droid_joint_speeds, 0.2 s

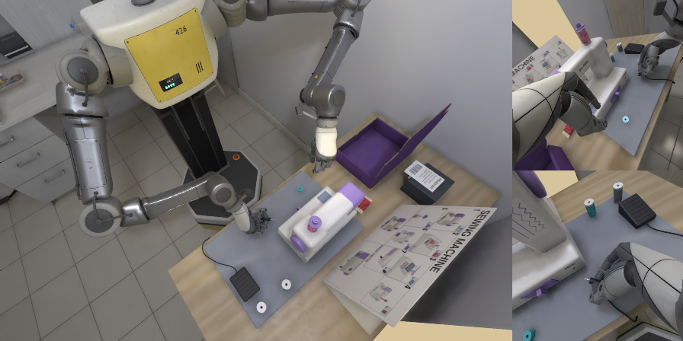R joints 37 38 -77 111 13 -65 152, 558 -28 43, 13 70 -70, 66 -59 -46, 0, tips 18 40 122, 19 61 123, 7 49 68, -11 47 60. L joints 59 73 -89 126 35 -33 62, 548 199 167, -7 -12 -99, -84 55 -1, 13, tips 15 -30 134, 16 -71 135, 7 -46 80, -10 -43 71. Torso joints 783. Base. Camera 805 -187 901, -44 26 -86, 62 78 -8

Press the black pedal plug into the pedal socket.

[-0.44, -0.48, 0.58, -0.07, -0.14, -0.71, 0.07, 1.00, 0.000, 0.000, 0.000, 0.000, 0.000, 0.000, 0.000, 0.000, 0.000, 0.000, 0.000, 0.000, 0.00, 0.00, 0.00, -0.01, 0.00, 0.00, 0.00, 0.88, 0.000, 0.000, 0.000, 0.000, 0.000, 0.000, 0.000, 0.000, 0.000, 0.000, 0.000, 0.000, 0.002, 0.000, 0.000, 0.00]
